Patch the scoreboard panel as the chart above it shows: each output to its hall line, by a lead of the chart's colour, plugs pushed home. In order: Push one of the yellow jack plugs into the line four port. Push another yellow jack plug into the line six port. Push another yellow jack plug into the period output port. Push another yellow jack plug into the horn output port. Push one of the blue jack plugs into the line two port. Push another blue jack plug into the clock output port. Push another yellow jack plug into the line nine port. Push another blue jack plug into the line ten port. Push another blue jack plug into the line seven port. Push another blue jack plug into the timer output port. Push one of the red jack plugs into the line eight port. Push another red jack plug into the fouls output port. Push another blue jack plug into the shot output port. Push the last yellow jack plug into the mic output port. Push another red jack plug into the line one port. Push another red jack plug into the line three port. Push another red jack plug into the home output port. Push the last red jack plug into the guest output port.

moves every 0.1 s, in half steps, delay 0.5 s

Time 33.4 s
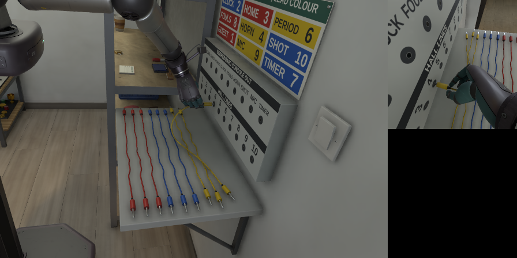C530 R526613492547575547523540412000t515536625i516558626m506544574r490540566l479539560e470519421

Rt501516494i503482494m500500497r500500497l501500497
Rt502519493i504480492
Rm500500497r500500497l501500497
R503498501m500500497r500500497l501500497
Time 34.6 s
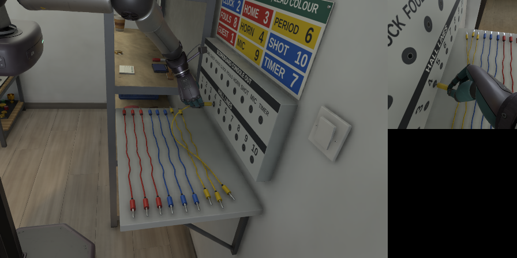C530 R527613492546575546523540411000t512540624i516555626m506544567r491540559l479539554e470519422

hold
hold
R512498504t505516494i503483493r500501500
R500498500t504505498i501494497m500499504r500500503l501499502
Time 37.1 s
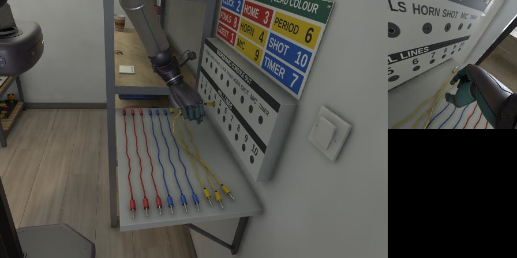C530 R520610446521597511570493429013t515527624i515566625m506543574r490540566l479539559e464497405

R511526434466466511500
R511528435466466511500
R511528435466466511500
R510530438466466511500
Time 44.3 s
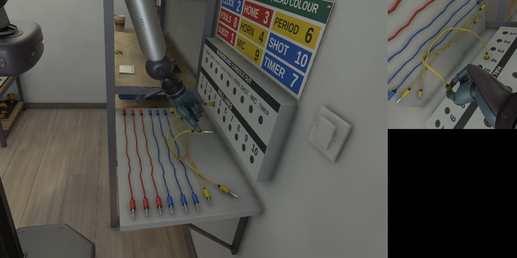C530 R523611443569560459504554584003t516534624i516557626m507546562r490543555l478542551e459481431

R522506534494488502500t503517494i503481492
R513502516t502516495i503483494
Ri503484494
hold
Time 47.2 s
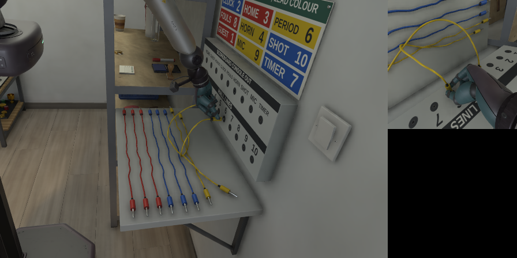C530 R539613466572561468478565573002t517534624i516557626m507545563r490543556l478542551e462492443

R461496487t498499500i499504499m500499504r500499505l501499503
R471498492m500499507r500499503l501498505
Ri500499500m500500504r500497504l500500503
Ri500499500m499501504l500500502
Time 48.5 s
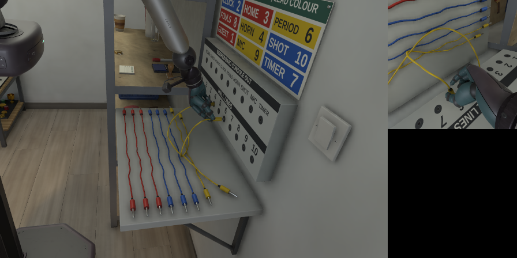C530 R533614464573561468478565573009t515530624i515564625m506544573r490540565l479539559e460488443

Rt500504500i500496500
Rt500504500i501495500
Rt500502499i501497499
Rt501511496i502489496m500500498r500500498l500500499
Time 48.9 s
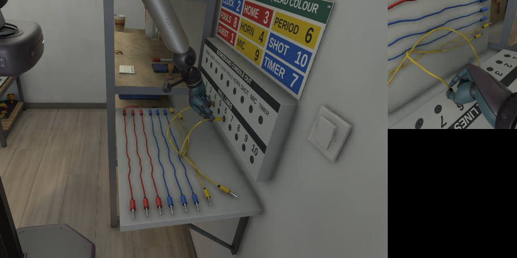C530 R533614464573561468478565573001t515535624i516559625m506544574r490540566l479539559e460488443

Rt502517494i503483493m500500497r500500497l500500497
R499498498t501519493i503481492m500500497
R504496499m500500497r500500497l501500497
R511496500m500500497r500500497
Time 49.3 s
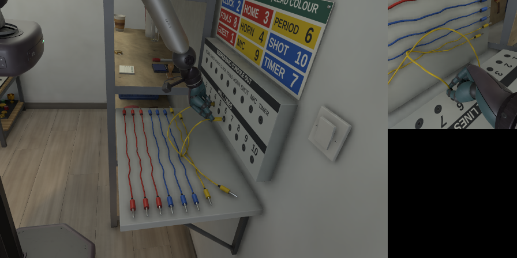C530 R533613464573561468478565573000t515537625i517556626m506544574r490540566l479539559e460488443

R520496503m500500497r500500497l501501498
R527496504m500500497r500500497l500500498
R536494505
R543494505m500500497r500501497l500500498
R536496505
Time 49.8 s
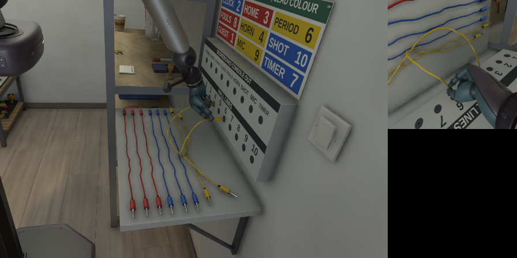C530 R534613465573561468478565573000t516539624i519555626m506544570r490540562l479539556e460488443

R524496501m500500497l500501498
R522496500501500497500i500481492r499501499
hold
Rm500501499r499501499l500501499
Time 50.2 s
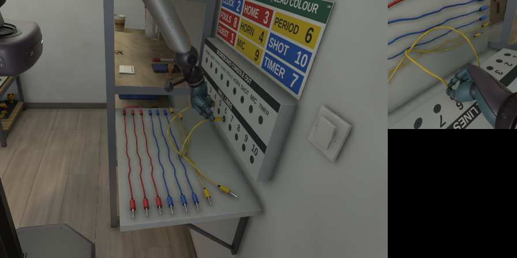C530 R536613465572561468478565573000t518539624i519555626m506544567r491540559l479539554e461491443

hold
hold
R506500493t495514495i494483493r500501500l500500501
R494500491t494504498i492494497m500499505r500500503l500500503
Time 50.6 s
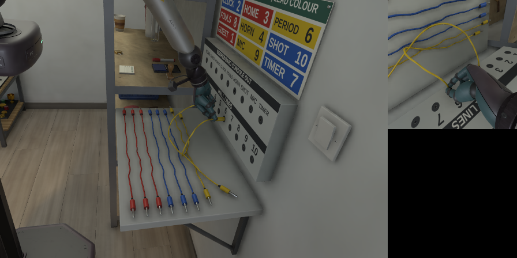C530 R538613466572562467478565573000t521540624i523555626m506544564r490541557l479540552e462491443

R479496491t493492500i490506499m500498508r500499508l501498507
R463490493t495487501i493510499m500500506r500499506l501498504
R440482500504502499500t497486501i496511499m500500506l500499502
R420478510506506500500t499493501i498507500m500499504r500500502l500500502
R412478522513514501500t500498500i499502500m500499503r500500502
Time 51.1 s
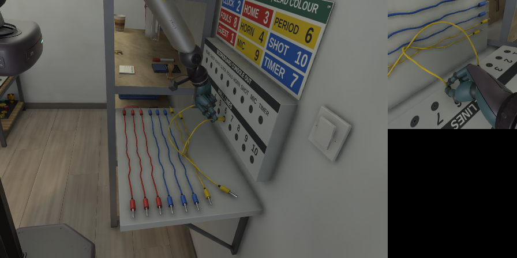C530 R538613466572561467478565573000t521540624i524556626m506545563r490542556l478541551e461490443

R410480533519520503500r500500502
R418484543526528505500r500500502l501500501
R429488549530532505500l501500501
R442490555532536505500r500499501e484484515
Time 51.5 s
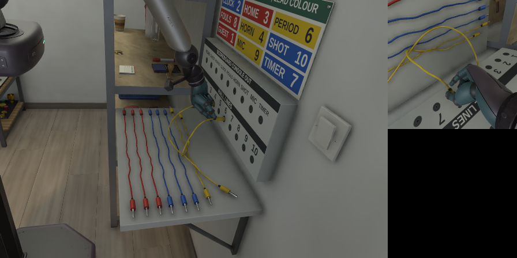C530 R530611465572561468479564574013t515527625i515567625m506544573r490541563l478539557e458484445

R453492557531536507500
R462496558531536509500
R469500557531536509500
R470506555531536509500
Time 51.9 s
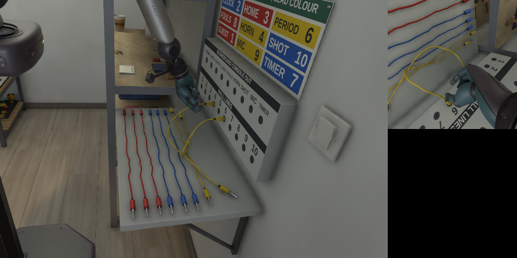C530 R517608471567566467487555583013t515527624i515567625m506543574r490541565l479539559e453478450

R469508553532536511500
R470512550532534511500
R471516548531534514500
R473520545531534514500
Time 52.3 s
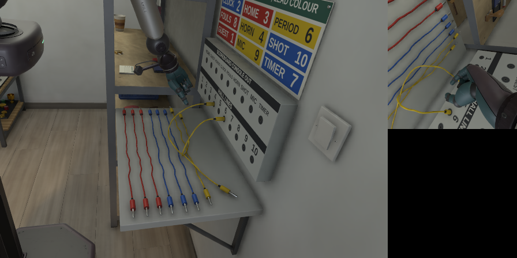C530 R509608481557575466504538592013t515527624i515567625m506543574r490540566l479539559e451477451

R474524543531534514500
R477524539531534514500
R476526537530534516500
R478526537531534518500
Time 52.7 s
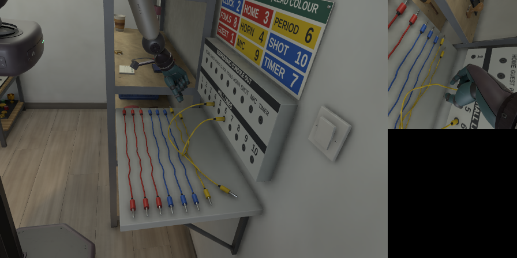C530 R504610491546584470522522595013t515527624i515567625m506543574r490540566l479539559e453479451

R479530534531534518500
R480532531531532518500
R481532529531532518500
R480532527531532520500
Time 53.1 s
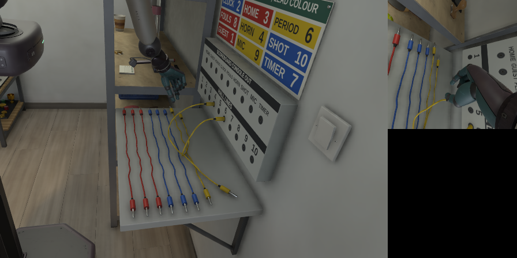C530 R499614499533592478539508592013t515527624i515567625m506543574r490540566l479539559e457484449

R482532526531532520500e535572448
R486532525531532520500e533578446
R492532523531532520500
R504530520531530520500
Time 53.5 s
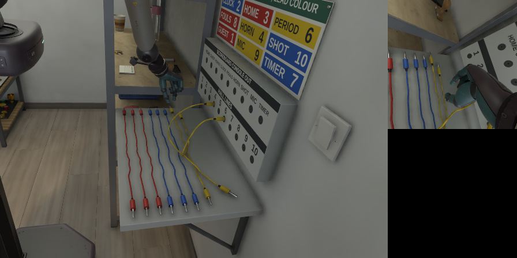C530 R495620505519598489556498583013t515527624i515567625m506543574r490540566l479539559e462493445

R515530518531530520500
R528528517532530522500
R540528514530530523500
R546526512530530523500
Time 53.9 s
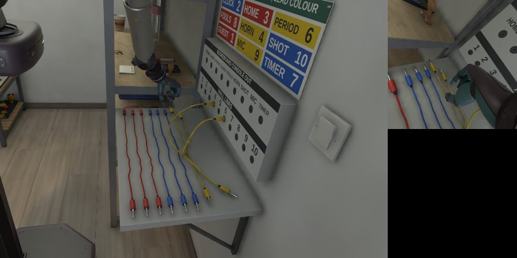C530 R492626511507600505571492569013t515527624i515567625m506543574r490540566l479539559e467505436

R547528512530528523500
R547528512532528522500
R547528512532528522500
R544524509530528521500
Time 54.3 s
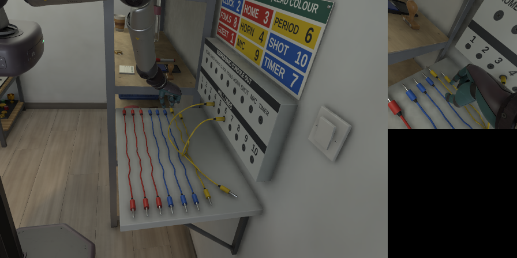C530 R495631515497597522584490554013t515527624i515567625m506543574r490540566l479539559e470518428

R538522509524524518500
R528516506518520512500
R517510504514514508500
R509506501508508503500
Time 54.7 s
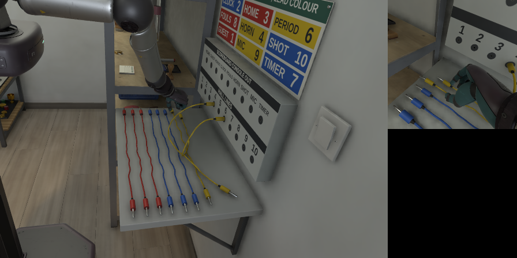C530 R503636518490591540592494538013t515527624i515567625m506543574r490540566l479539559e470532421

hold
hold
hold
R496510506
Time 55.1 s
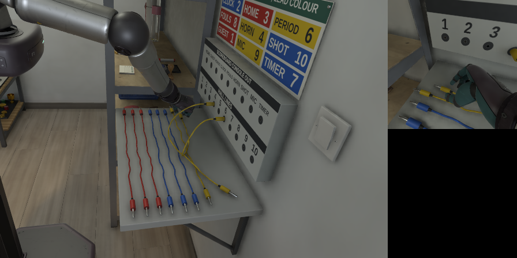C530 R509639520487584553597499524013t515527624i515567625m506543574r490540566l479539559e469542418

R494522513
R494532517
R495534515
R497530510
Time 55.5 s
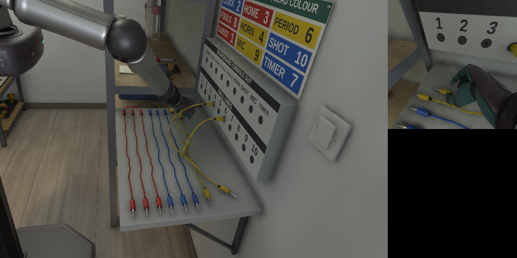C530 R510640520488582556598500522013t515527624i515567625m506543574r490540566l479539559e468544418

R498522505
R498512501
hold
hold
